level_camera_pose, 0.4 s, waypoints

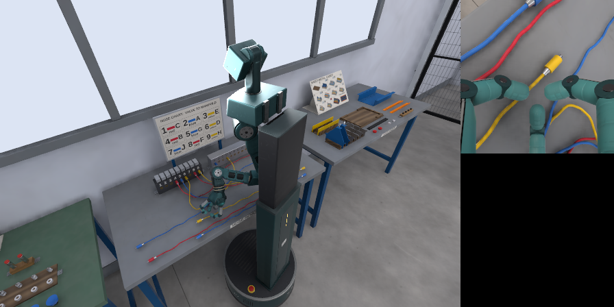R -200 995 755, -52 82 -23, -73 -28 62, 21, tips 0 -19 136, 16 9 137, -17 10 136. Base. Camera 1030, -5 62 79, 100 8 0
R450749439448582477427472562021t500500500i500500500m500500500 B500500500

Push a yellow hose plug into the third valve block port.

R449750439449583477426472562021t500500501
